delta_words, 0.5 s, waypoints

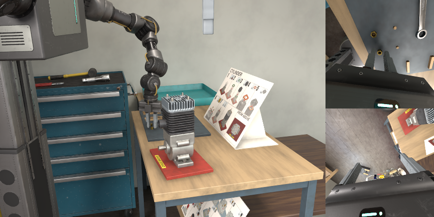R 98 21 679, 0 100 0, 12 0 99, 110. L -69 486 1348, -1 100 0, 94 0 -34, 23. Base. Camera 518, -1 29 96, 100 4 0

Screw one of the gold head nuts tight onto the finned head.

R right 0 L down 7 tipaway 0 close 4 B500500500
